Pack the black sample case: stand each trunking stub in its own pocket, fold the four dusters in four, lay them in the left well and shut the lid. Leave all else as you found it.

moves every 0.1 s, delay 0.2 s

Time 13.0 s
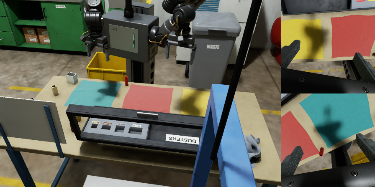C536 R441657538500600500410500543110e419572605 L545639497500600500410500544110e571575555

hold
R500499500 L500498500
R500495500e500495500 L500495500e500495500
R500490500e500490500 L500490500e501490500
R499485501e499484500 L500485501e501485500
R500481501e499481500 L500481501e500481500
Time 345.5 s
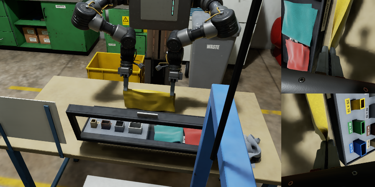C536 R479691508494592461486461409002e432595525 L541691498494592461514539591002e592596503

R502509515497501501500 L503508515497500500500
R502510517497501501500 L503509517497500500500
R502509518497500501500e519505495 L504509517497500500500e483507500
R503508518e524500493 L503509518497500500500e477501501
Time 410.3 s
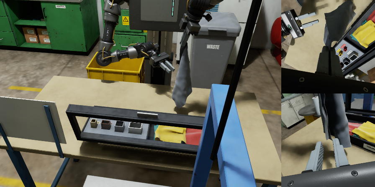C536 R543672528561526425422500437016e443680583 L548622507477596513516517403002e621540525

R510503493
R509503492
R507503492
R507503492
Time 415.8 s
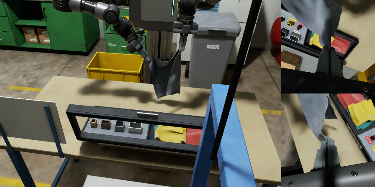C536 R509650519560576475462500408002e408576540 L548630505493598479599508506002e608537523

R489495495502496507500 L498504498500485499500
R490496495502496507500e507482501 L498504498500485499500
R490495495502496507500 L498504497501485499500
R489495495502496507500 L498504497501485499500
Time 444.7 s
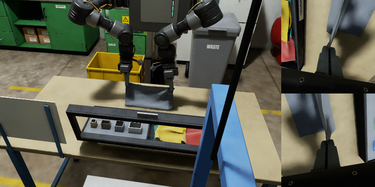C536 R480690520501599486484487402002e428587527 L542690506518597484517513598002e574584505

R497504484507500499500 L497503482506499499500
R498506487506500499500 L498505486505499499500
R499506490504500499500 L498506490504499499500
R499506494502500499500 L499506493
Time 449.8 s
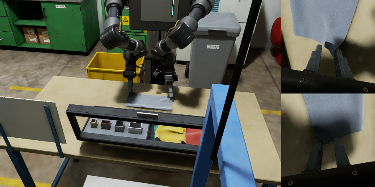C536 R483715541496590456485456411024e466619524 L545715528511588454522543587026e548614516

R501487506503500500500e504486496 L502487506503499500504
R501487506503500499500e504485497 L501487507503499500500
R501487505503500499500e507482498 L500487506503499499500
R501489505e508484496 L501490505
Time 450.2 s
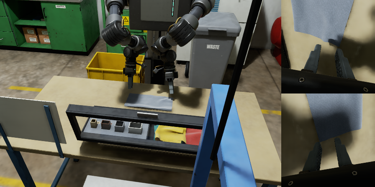C536 R484710543497591460484460410028e468613522 L546710531512590458521539589030e549610515

R501492503502500500503e506486498 L501493504502500500500
R500496502e504491499 L501496502
hold
hold
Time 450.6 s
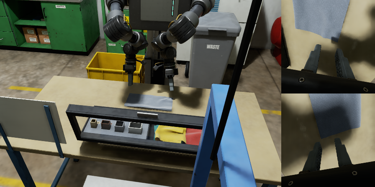C536 R484706544497592462484462409029e471608521 L546706532513591460521536591030e549607514

R500500500
hold
hold
hold
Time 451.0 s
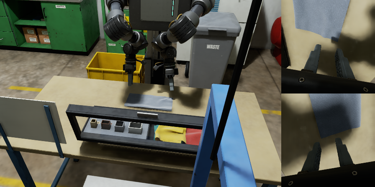C536 R484706544497593462484462409031e471607521 L546706532513591460521536591030e549607514

hold
hold
L498500501
hold
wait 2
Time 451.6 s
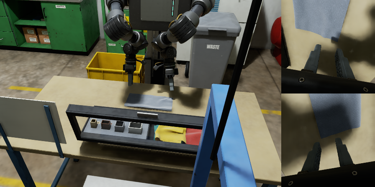C536 R484706544497593462484462409031e471607521 L546706532513591460521536591030e549607514

R499499500 L499500499501502499503
R496499500501500500504 L496499498502505499506
R493499499503500500500 L493499497504509498500
R490498498504500500500 L490499497506512498503
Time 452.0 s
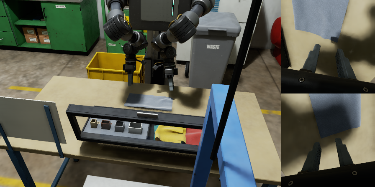C536 R483706544497593463484463409035e470607521 L545706532512591461525535590036e549606514

R488498498504500500500 L488499496508514497500
R488497498504500500505 L487499496508515497504
R488497498504500500500 L488500496508515497500
R488497499504500500500e460498506 L489500496508516497503
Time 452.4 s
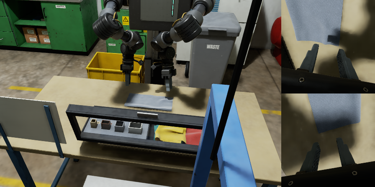C536 R479705543497595468484468407040e455604521 L540706531510594469543525587043e556603510

R488497499503500500500e460503507 L488499496508516497500
R487497498504500500504e460501510 L488498496508515497503
R488498498504500500500e465501511 L488498496508515498500
R488498498504500500503e467500511 L489499496508515498503
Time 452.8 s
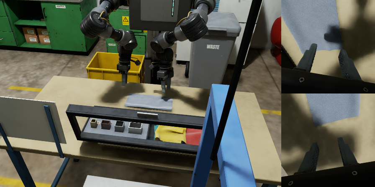C536 R474704543497596473484473405044e438604524 L536706529508597478562513577049e561601508

R488497499504500500500e471497511 L489500497508516497500
R489497498503500500500e474496509 L488500497507516497500
R489497498503500500500e476499511 L487501496506516498500
R489498499503500499504 L487503496505516500505
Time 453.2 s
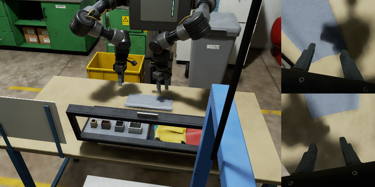C536 R469703542496598478485478404047e426603528 L531706527508599487578502562052e563599507

R489498499503500499500 L487504496504517501500
R489498499503500500503 L488506496503517501500
R490498499503500500500 L487506496503517501500
R490498499503500499500 L487506496503518501505
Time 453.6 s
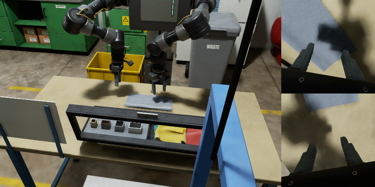C536 R463702541497599483485483403054e417602533 L525708525505600492592499538057e562599508

R489498499503500499500 L487505497503518501500e500510501
R489498499503500499505 L487505497503517501500e504515500
R489498499503500500500 L487505497503517501500
R490498499503500500500 L487506496502517501504
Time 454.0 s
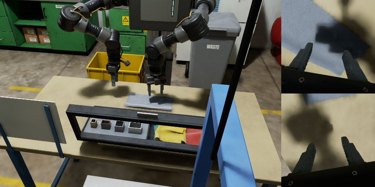C536 R459701541498599488484487402059e410601537 L519710524502600496599498514062e562603508

R490498499503500500500 L487506496502517501500e495509503
R490498499503500499500 L488506497503516501500e499513502
R491498499503500499500 L491509497503513501500e499512502
R492499498502500500500 L493513498502509500500e497511503
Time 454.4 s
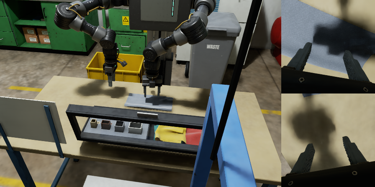C536 R455701540499600491485491402059e404599541 L514712522501600499600499492066e561607509

R494499499 L496515499500505500500e498518504
R496500499501500500500 L499517500e504521503
L501514500e503518503
R499500499501500500500 L500509500500500500500
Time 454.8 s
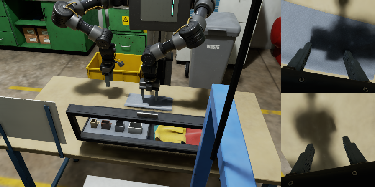C536 R453700540499600494485493401059e402598543 L512718522501600500599499483066e561614510

L500504500
hold
hold
hold
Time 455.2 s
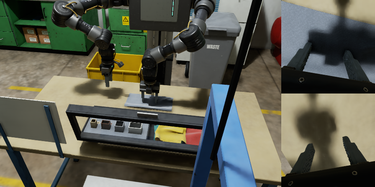C536 R452700539499600494485494401059e402598543 L513721522501600500599499483066e561616511

L500500500
L500502500
L500503501
L500503501
L500503500
L500504500
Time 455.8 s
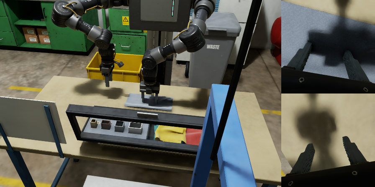C536 R452700539499600494485494401059e402598543 L513722522501600500599499484066e561617511

L501503500500500500496
hold
L500503500
hold
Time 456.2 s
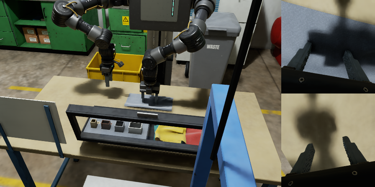C536 R452700540499600494485494401059e402598543 L513722522500600500599500483062e561617511

L500503500500500500496
hold
hold
hold
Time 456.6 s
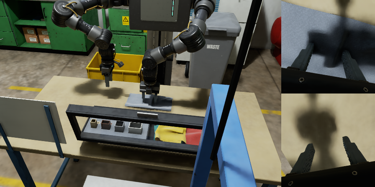C536 R452700540499600494485494401059e402598543 L512722522500600500599500483058e561617511

L501503500500500500496
hold
R500500500
hold
L501503500500500500496
hold
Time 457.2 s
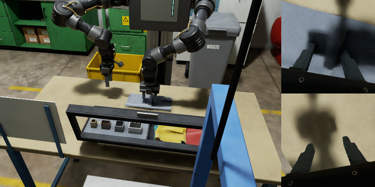C536 R452700540499600494485494401059e402598543 L512722522500600500599500483054e561617511

hold
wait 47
L500504500500500500496
hold
L501503501
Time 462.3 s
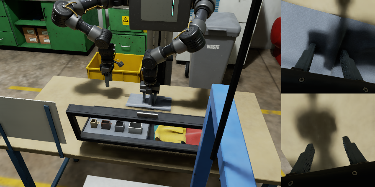C536 R452700540499600494485494401059e402598543 L512722522500600500599500483048e561617511

L501503501501500500497
L501503500501500500490
hold
L500503500500500500505
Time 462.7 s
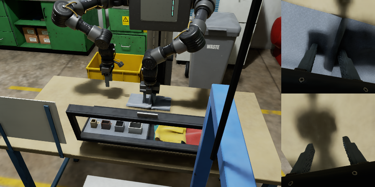C536 R452700540499600494485494401059e402598543 L512722522500600500599500483037e561617511

hold
hold
hold
L501503500500500500497
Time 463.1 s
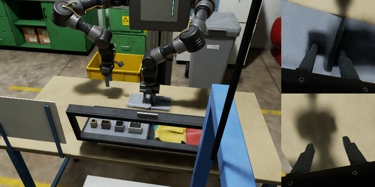C536 R452700540499600494485494401059e402598543 L512722522500600500599500483041e561617511

hold
L501503500500500500497
L500503500500500500497
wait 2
L501503501500500500497
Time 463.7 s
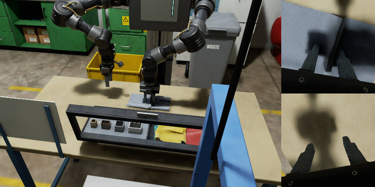C536 R452700540499600494485494401059e402598543 L512722522500600500599500483036e561617511

hold
L500503500
hold
L501503500500500500497
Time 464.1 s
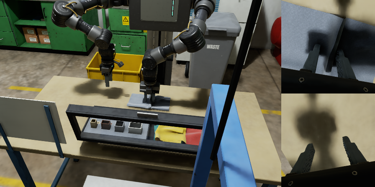C536 R452700540499600494485494401059e402598543 L512722522500600500599500483033e561617511

hold
hold
hold
L500503501500500500496
hold
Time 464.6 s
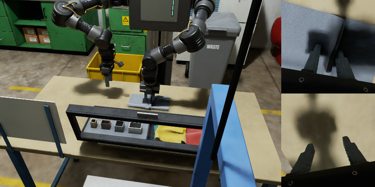C536 R452700540499600494485494401059e402598543 L512722522500600500599500483030e561617511

hold
hold
L500503500501500500496
hold
L500503500500500500497
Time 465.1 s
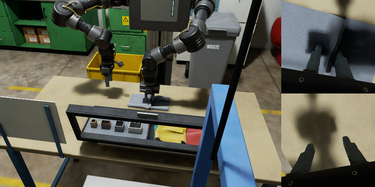C536 R452700540499600494485494401059e402598543 L512722522500600500599500483023e561617511

hold
L500503501500500500497
hold
hold
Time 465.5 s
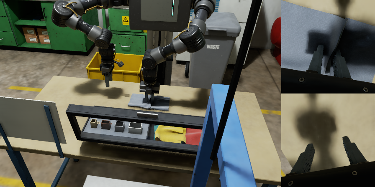C536 R452700540499600494485494401059e402598543 L512722522500600500599500483018e561617511

hold
L500503500500500500496
hold
hold
hold
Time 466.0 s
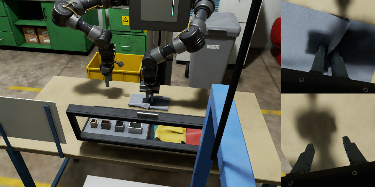C536 R452700540499600494485494401059e402598543 L512722522500600500599500483014e561617511

L500503500500500500493
L500503501500500500493
L500503501500500500495
hold
hold
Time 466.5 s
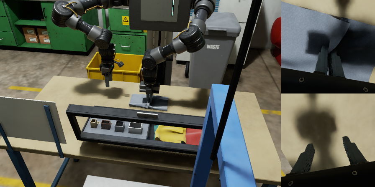C536 R452700540499600494485494401059e402598543 L512722522500600500599500483005e561617511

hold
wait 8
L500500500501500500500
L500497500
L501492500501500501500
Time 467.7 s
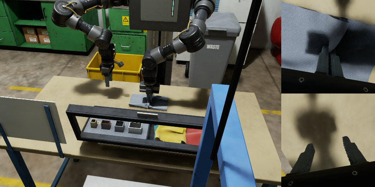C536 R452700539499600494485494401059e402598543 L512721522500600500599500483002e561617511

L501487500500500502500
L501485499500500503500
L501485499501500503500
L502484497501500504500
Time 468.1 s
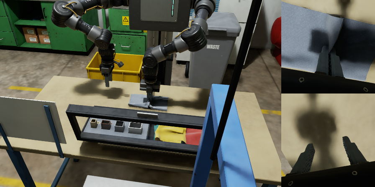C536 R452700539499600494485494401059e402598543 L512717522498600500599502483002e564614509

L502482495501501504500
L503481494501500505500
L503480494501500506500
L505480493501500506500
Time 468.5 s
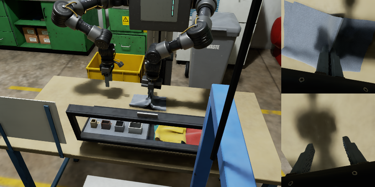C536 R452700539499600494485494401059e402598543 L513710520492600502598509483002e570609507

L505480493502500506500
L505480492502500506500
L505480491501500506500
L507479490501500507500
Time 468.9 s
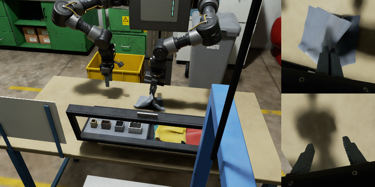C536 R452700539499600494485494401059e402598543 L515701517483598504597517483002e580604504

L508479489501500507500
L508479488501499507500e527487498
L509479488502499507500
L508479488502499507500
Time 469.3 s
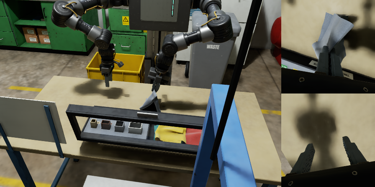C536 R452700539499600494485494401059e402598543 L519692512472596505595528484002e592600503

L508480489501500507500
L506483491501500505500
L505487493501500504500
L502493497
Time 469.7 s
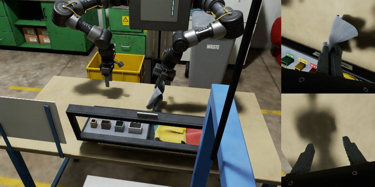C536 R452700539499600494485494401059e402598543 L522684507465593506592536485002e603596503

hold
hold
hold
L500500500
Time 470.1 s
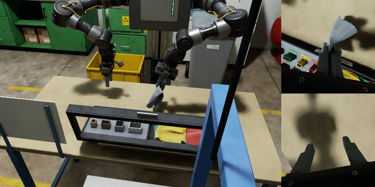C536 R452700539499600494485494401059e402598543 L522683507463593507592537486002e605595503

hold
hold
hold
hold
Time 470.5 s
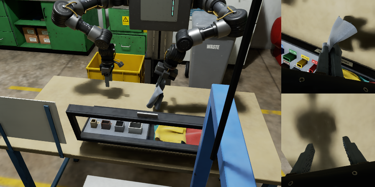C536 R452700539499600494485494401059e402598543 L522683507463593506592537486002e605595503

hold
hold
hold
hold
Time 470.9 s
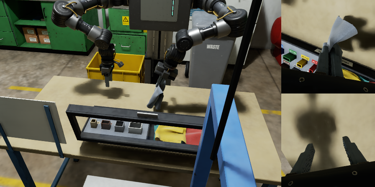C536 R452700539499600494485494401059e402598543 L522683507463593506592537486002e605595503

hold
hold
hold
hold
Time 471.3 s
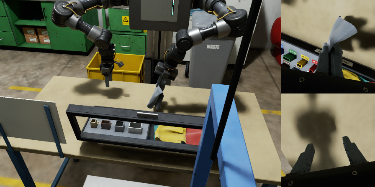C536 R452700539499600494485494401059e402598543 L522683507463593506592537486002e605595503

hold
hold
hold
hold
hold
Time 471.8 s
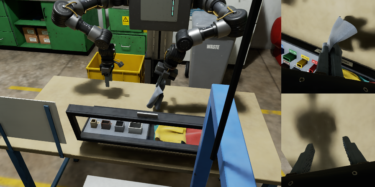C536 R452700539499600494485494401059e402598543 L522683507463593506592537486002e605595503

hold
hold
hold
hold
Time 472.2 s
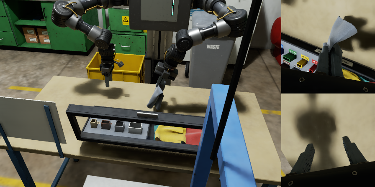C536 R452700539499600494485494401059e402598543 L522683507463593506592537486002e605595503

L505497494500500501500
L511493488
L517488481500500502500
L522485475501500503500
L524484472501500503500
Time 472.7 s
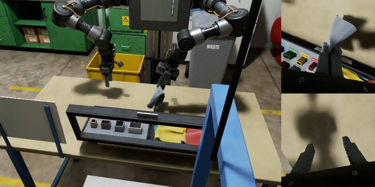C536 R452700539499600494485494401059e402598543 L525681504463592507591538486002e610593504

L524485472
L523489471500500501500
L522492468500500501500
L521496467e508494502
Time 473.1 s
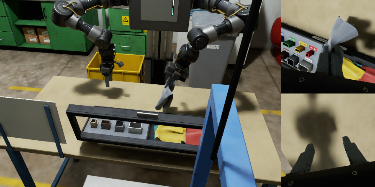C536 R452700539499600494485494401059e402598543 L536674491459591507590541486002e619590506

L520499465e501494501
L520500465
L521500465
L521499465
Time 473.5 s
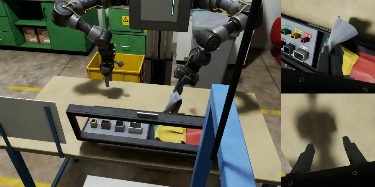C536 R452700540499600494485494401059e401598543 L544674478459591508590542486002e620588507

L520500466
L518503468
L516505470
L513509474
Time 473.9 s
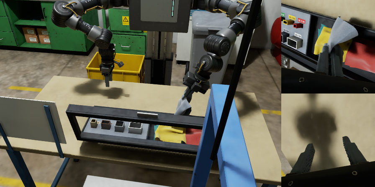C536 R452700539499600494485494401059e401598543 L552673464459591508590542486002e617588506

L510511478
L505515485
L501516491
L500517497500499501500
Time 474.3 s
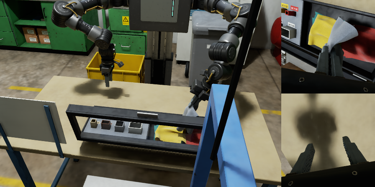C536 R452700539499600494485494401059e402598543 L557677454459591508590542486002e610592504

L500516499500499502500
L503515500500500503500
L506513499500500504500
L511510498500500504500
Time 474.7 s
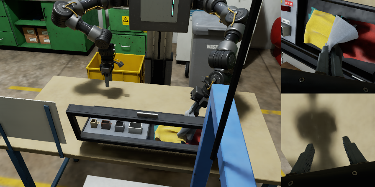C536 R452700539499600494485494401059e401598543 L558685452457590508589544486002e609597504

L514508498500500503500
L516508498500500503500
L515508498501500503500
L515509498501500503500
